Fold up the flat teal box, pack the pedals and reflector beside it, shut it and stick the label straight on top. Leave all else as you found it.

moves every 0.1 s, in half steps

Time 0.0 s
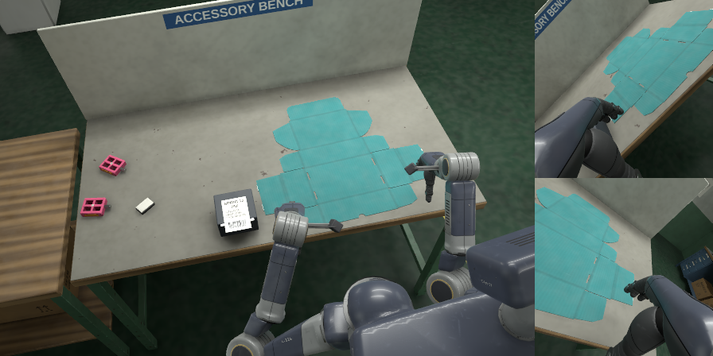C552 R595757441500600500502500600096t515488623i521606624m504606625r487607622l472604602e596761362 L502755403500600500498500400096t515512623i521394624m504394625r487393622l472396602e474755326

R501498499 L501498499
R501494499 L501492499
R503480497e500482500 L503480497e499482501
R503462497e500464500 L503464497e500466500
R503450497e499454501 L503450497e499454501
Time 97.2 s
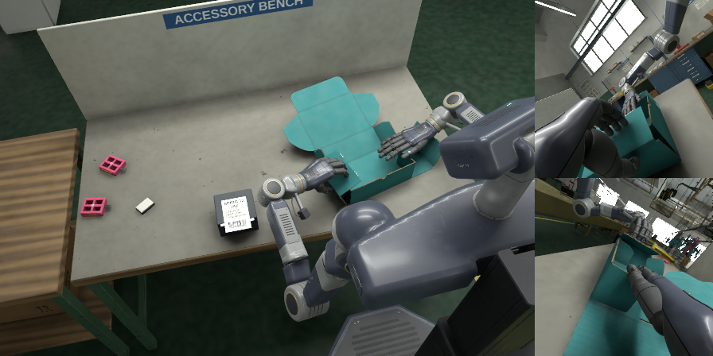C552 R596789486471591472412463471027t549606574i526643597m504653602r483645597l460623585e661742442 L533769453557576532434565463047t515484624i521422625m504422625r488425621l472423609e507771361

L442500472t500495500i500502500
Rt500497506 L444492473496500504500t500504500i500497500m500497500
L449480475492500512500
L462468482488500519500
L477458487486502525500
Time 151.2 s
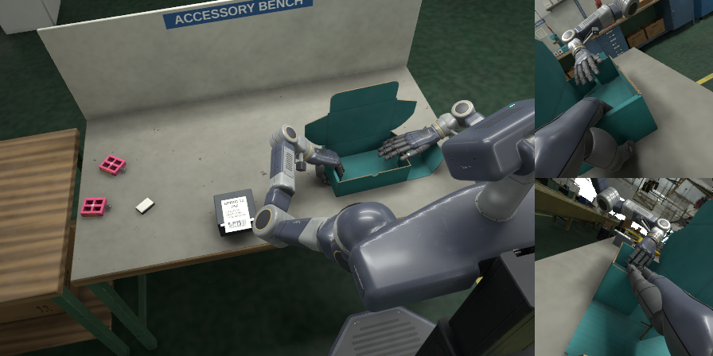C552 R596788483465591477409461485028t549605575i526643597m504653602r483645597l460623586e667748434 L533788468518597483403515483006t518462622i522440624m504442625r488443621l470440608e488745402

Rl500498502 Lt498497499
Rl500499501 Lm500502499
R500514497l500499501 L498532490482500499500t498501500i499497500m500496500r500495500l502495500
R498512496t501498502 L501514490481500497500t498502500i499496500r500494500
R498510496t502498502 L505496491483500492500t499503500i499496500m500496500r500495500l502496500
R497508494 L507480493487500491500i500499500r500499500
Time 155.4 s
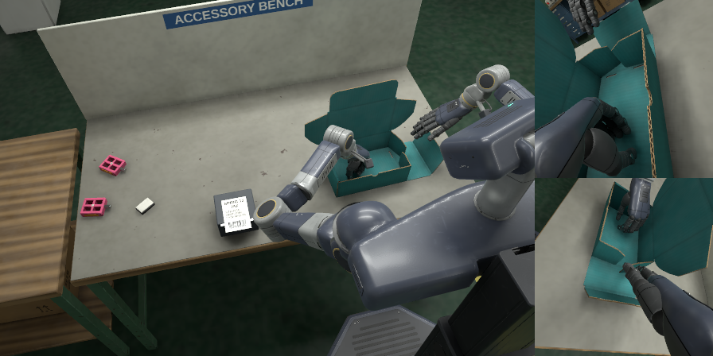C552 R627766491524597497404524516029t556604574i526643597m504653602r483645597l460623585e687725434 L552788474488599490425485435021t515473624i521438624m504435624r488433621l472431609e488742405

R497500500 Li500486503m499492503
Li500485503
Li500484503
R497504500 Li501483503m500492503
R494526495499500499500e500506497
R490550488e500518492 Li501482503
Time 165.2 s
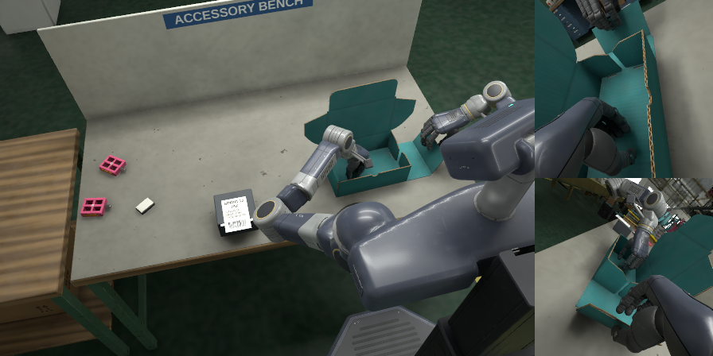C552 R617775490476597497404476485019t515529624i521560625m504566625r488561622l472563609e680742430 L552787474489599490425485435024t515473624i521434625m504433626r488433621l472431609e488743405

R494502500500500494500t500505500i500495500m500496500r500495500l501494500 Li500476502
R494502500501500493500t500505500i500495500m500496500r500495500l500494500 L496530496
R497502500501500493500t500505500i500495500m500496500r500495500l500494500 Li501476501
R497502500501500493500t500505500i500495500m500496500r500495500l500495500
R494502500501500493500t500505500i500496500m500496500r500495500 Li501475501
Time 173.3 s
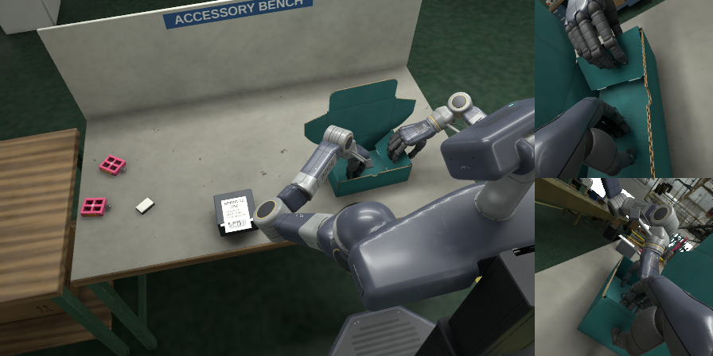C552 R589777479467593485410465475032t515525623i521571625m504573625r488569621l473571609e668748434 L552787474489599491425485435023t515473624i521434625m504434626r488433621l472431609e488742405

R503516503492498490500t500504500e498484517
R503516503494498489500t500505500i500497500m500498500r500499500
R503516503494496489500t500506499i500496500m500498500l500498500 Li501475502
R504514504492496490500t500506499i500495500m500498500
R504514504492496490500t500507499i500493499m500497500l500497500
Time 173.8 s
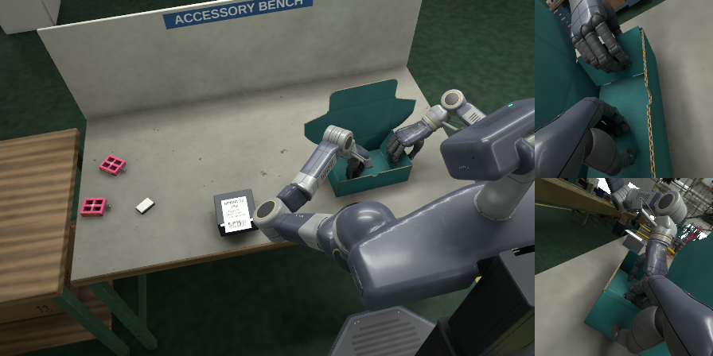C552 R590780479478595478407473474024t515530623i521569625m504570625r488569621l473569609e666744438 L552787474489599490425485435024t515473624i521434625m504433625r488433621l472431609e488742405

R503514503492498490500t500507499i500492499m500497500r500499500
R503512503492498490500t500507499i500491498m500496500r500498500 Li501475502
R504514504492496490500t500508498i500490497m500496499r500499500l500498500 Lm500500501
R503516503492496490500t500510497i500488497m500495499r500498500l500498500
R503516503491498492500 Li501475501
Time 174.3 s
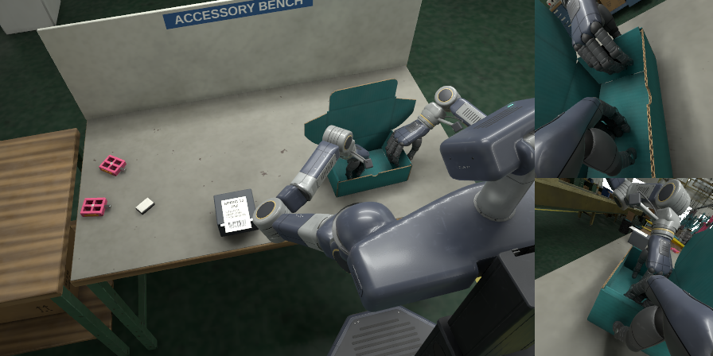C552 R590781480487595471406478473017t516534623i521566625m504567624r488567621l473566609e663741442 L552787474489599491426485435025t515473624i521434625m504432626r488433621l472431609e488742405

R503514503493498493500t499510497i499488497m500496499 Lm500501500
R503512503t499510497r500498500l499499500
Rt499511497i499488497m500496499 Li501475502
hold
Rt500512496i499487496m500495499r500498500l500499500
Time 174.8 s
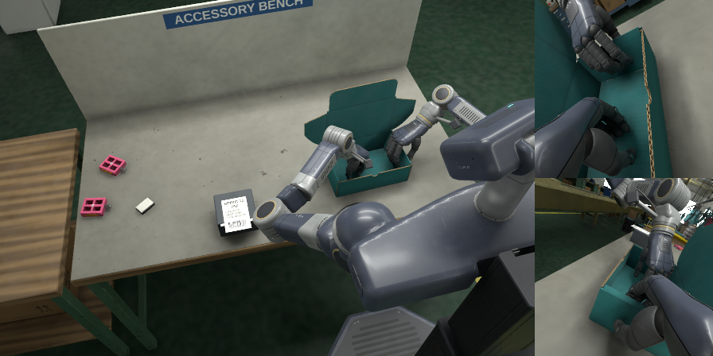C552 R591782480490594468406480473013t516537622i521564625m504565624r488565621l472565609e661740444 L552787474489599491425485435024t515473624i521433625m504433625r488433621l472431609e488742405

Rt500514496i499486496m500495499l500498500
Rt500515495i499485495r500498499
Rt500516494i500485495m500495498r500497499 Li500476502
Rt500517494i500484495m500494498l500499500
Rt500518493i500483494
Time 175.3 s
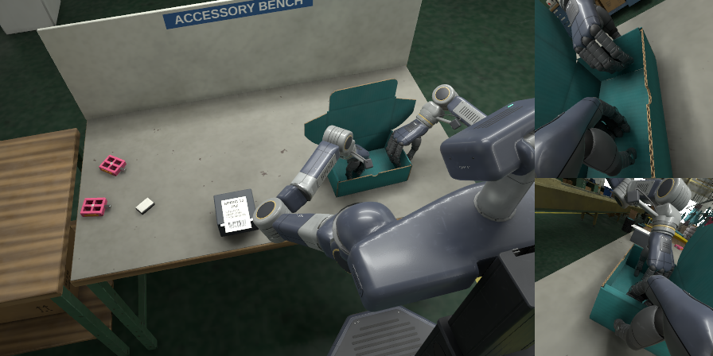C552 R591782480490594468406480473011t516538622i521563625m504563624r488563621l472563609e661740444 L552787474489599491426485435024t515473624i521433625m504433625r488433621l472431609e488742405

hold
Rt500519493i499483494m501494498r500498500 Li501477502
Rt500520492
Rt500521491i499482493m500494497r500497499
hold
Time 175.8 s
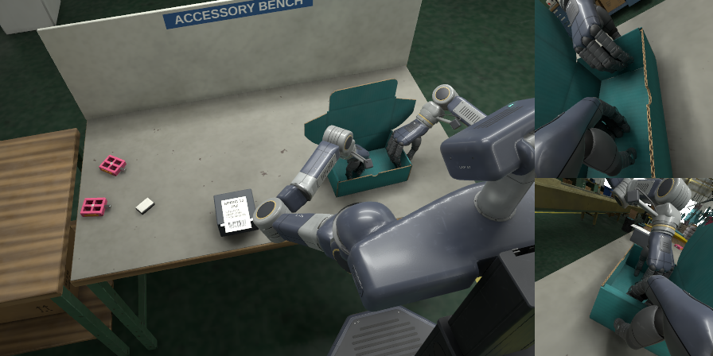C552 R591782480490594468406481473009t516539622i522562625m505562624r487562621l472562609e661740444 L552787474489599490426485435024t515473624i521433625m504434625r488433621l472431609e488742405

Rt500522490i498481492m500493497r500497499 Lm499499500
hold
Li501478502
Rr501497499
Rt500520491
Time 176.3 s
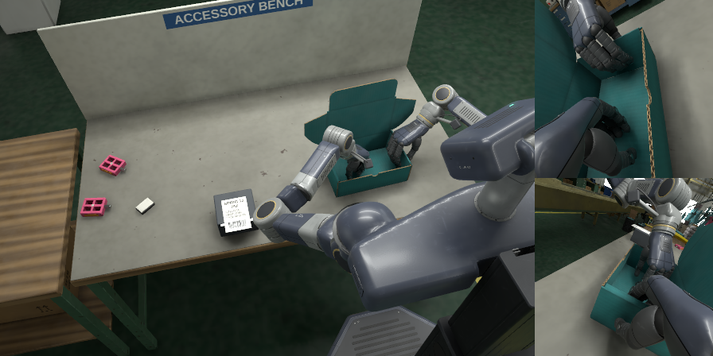C552 R591782480490594468406481473007t516539622i520562624m504562624r487561621l472562609e661740444 L552787474489599490426485435024t515473624i521434625m503433625r488433621l472431609e488742405

Rt499516494i501485494m500495498 Lm501499501
R497510500t499512495i501486495m500496498r500498500 Li500478503
Rt498510497i500487496r500499500
R499512501t498509497m500497499 Li500479503
Rt498508498i499488496r500498499
Rt498508498i500489496m500498499 Li501478502m500499500
R499514501t497507498r500499500
hold
Ri499491497m500499500 Lm500500499
R500514503 Li501477501
Lm500501500
R500516503t498507498
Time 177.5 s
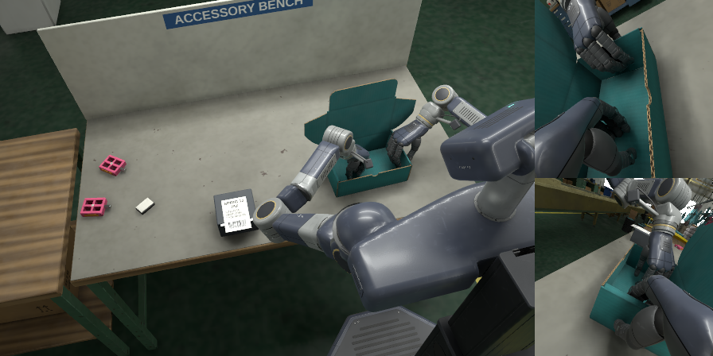C552 R591782480490594468406480473009t515537622i521561624m504562624r488560621l472562609e661740444 L552787474489599491426485435024t515473624i521434625m504433625r488433621l472431609e488742405

R500520503
R501528501
R501528501
R500522500t498509498i500490497m500497500r500499499l500499500
hold
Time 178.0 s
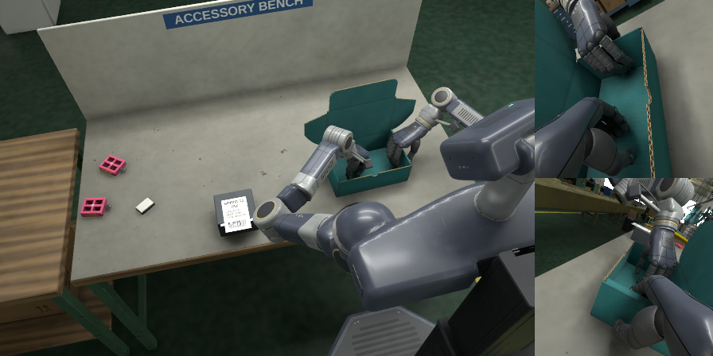C552 R591785480490594468406480473009t515537623i521561624m504561624r488560621l472562609e660741444 L552787474489599491426485435024t515473624i521433625m504434625r488433621l472431609e488742405

Lm500499500
Li501478503
R500512500t499516494i499487495m500497498
R500506500t500520491i499485494m500496497r500499500 Li501479503m499499501
R500502500t500522491i499483494m501494498l500498500
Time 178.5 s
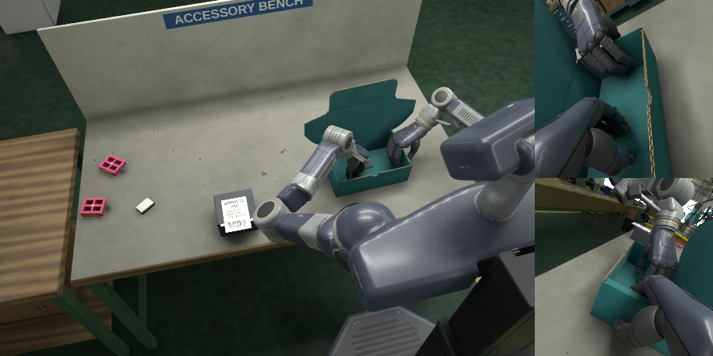C552 R591785480490594468406481473007t515538623i521560624m504560623r488560620l472561609e660741444 L552787474489599491426485435024t515473624i521434625m504433625r488433621l472431609e488742405

R500498500t500521491
R500496500t500520492r500499500 Lm501500500
Rt500521491i498483493l500498500
Li500477502
Rt500522491i498483493m500494497r500499500
hold
Lm499500500
R499498501
Li500477502
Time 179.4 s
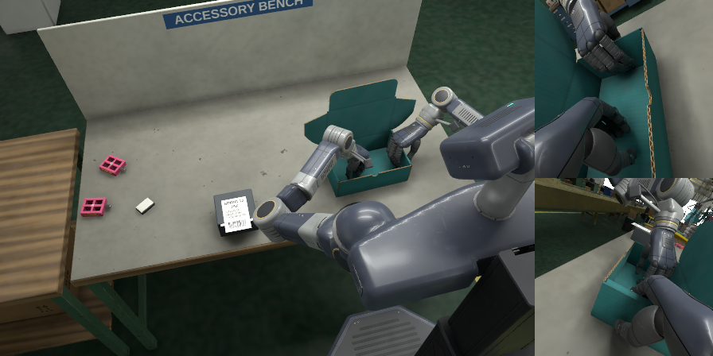C552 R591784480490594468406481473006t514538623i520559624m505559624r488559621l472558609e661741443 L552787474489599490425485435024t515473624i521434625m504434625r488433621l472431609e488742405

hold
Rt502523490i500482493r500498500l501499500 Lm500499500
hold
R499496501
hold
Ri500483493r500498499 Li501476502
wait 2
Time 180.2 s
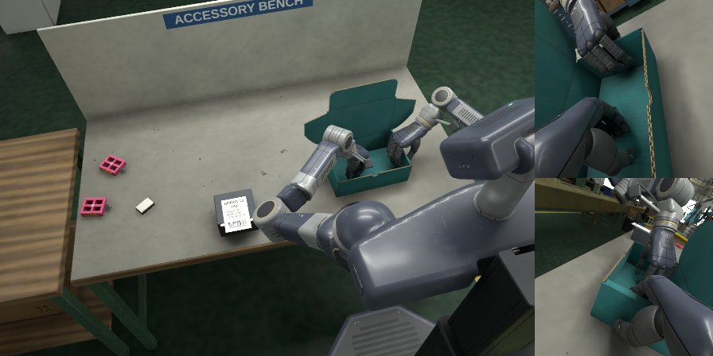C552 R591784480490594468406481473005t515538623i522558625m505558624r487557621l473558609e661741443 L552787474489599490425485435024t515473624i521434625m504433625r488433621l472431609e488742405

R499508501t502522491m500495498l500499500
R499518501t501519493i499485495m500496499
R499524499t500517494i498487495
R499532499t499515495i498488496m500498500l500499500
R499538499t502518493i498491497r500500501
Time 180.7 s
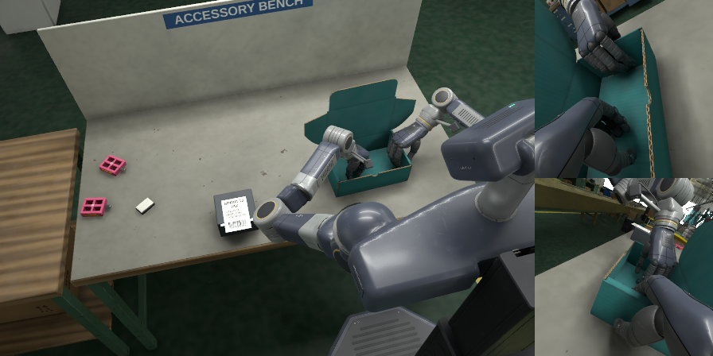C552 R591785480489594469406480473004t516538623i521558625m505557624r487557620l473557609e660741443 L552787474489599491426485435024t515473624i521433625m504433625r488433621l472431609e488742405

R499542499t501513495i500493497
R499540499498500496500t500505498i500498499m500499499r501500500
R501538499495502493500t498499501i501500500m500500499r500500499l500501500
R503536497494502492500t498497500i500501500m500502499r500502499l500503500 Li501478502
R504534498494502489500i500501500m500502500
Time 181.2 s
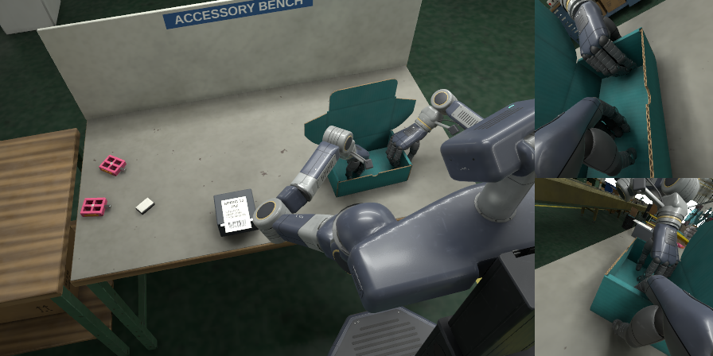C552 R591787481490596473406482472008t517536624i521559625m505558623r488558620l472558609e660742443 L552787474489599491426486435025t515473624i521433625m504433625r488433621l472431609e488743404

R507530498
R508530497491500489500t499501500m500499501l501501500e495494506 Li501478502
R508532497m500499500
R508536497l502500500 Li502479502
R507540495
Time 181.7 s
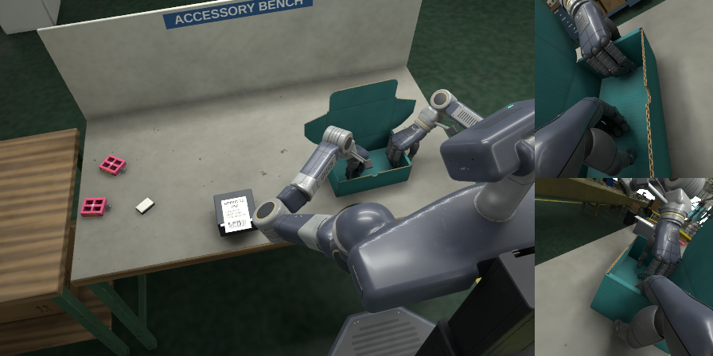C552 R591787481492596475405484471008t516536623i521560625m505559624r488559620l472559609e661741443 L552787474489599491426486435025t515473624i521433625m504433625r488433621l472431609e488743404

R507542495
hold
Rm500499500l502501500 Li501480502
Li501481502
hold
R508538494t499495500i500503500m500503500r500504500l503504500
R507522495483500492500t499492500i500505500m500506500r500506501l502510500
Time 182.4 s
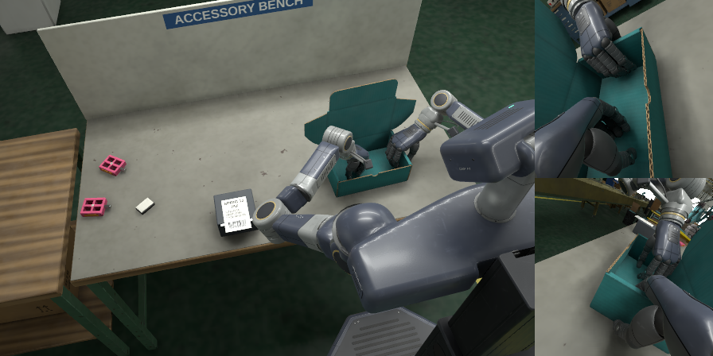C552 R591788482491597476405484471008t516536623i521560625m505559624r488559620l473560609e662741443 L552787474489599491426486435025t515473624i521433625m504433625r488433621l472431609e488743404

R505502494481500497500t499492501m500507501r500506501l502511499 Li501482502
R500486494483500501500r500504501l501508499 Li501482503
R497474494487500502500m499502501l499502500
R497478497493500502500l498499500
hold
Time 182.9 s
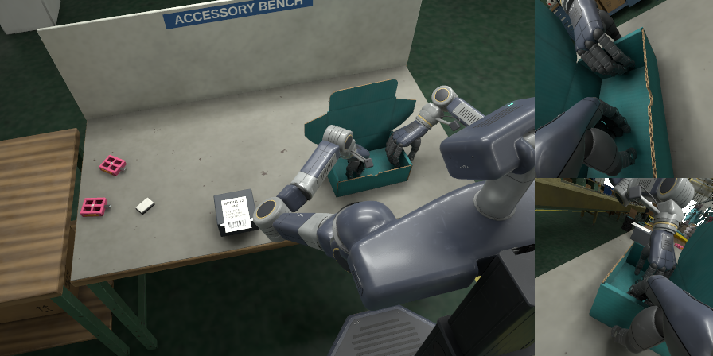C552 R591783480490595469406481473023t515528624i521565625m504566625r488566621l473570609e661741443 L552787474489599490426485435023t515473624i521435625m504433625r488433621l472431609e488742405

Li500479502
Li500479502
hold
Li500478502
R500502500
R500504500
Li501477502
hold
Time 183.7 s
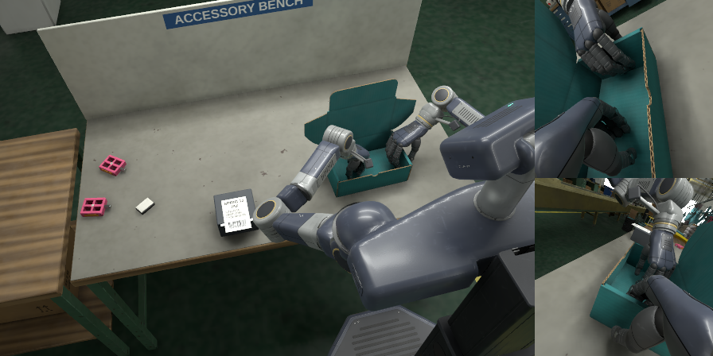C552 R591783480490594468406481473023t515527624i521565625m504566625r488566621l472569609e661741444 L552787474489599490426485435024t515473624i521434625m504433625r488433621l472431609e488742405

R500502500
hold
R500484500500502500500t500499500i500502500m500501500r500502500 L497514494
R500452500503504500500e519484503 L497488494i500477502
R501430499510508495500e530476503 L498458496497498503500t500509500i500469499m500492500r500491500l500491500
R501430496518514489500e537476495 L498430493501496499500t500518500i500473495m500483500r500487501l500483500
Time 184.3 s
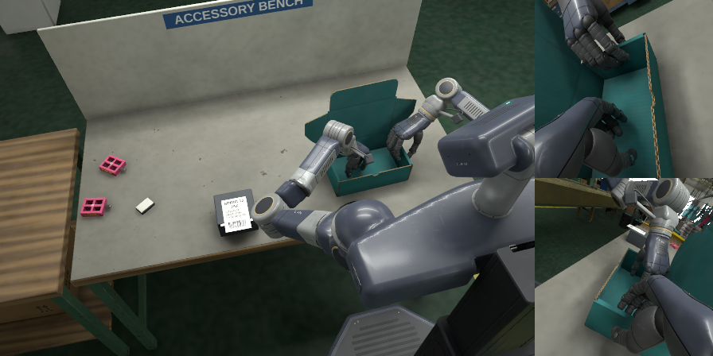C552 R591775481491595471405483475025t515527624i521567625m504567625r488567621l472569609e665738444 L551783474488599489426483435037t515474624i521412627m504431625r488432621l472429610e487741406

R508440491519522488500t500492500i500508500m500508500r500508500l500509500 L497416489507492495500t500525500i500490497m500479500r500480501l501480499
R521452489518526489500t500484500i500516500m500516500r500513501l500517501 L495412487508488494500t500520500i500501500m500481500r500483501l501485498
R536466490515528492500t500484500i500516500m500516500r500513501l501514501 L485420487508484494500i500507502r500486499
R553478492511532497500r500511500 L468436487505480494500i500506501l500496499e472482483
R565486491507534501500l500503499 L450456484504474496500l500497499
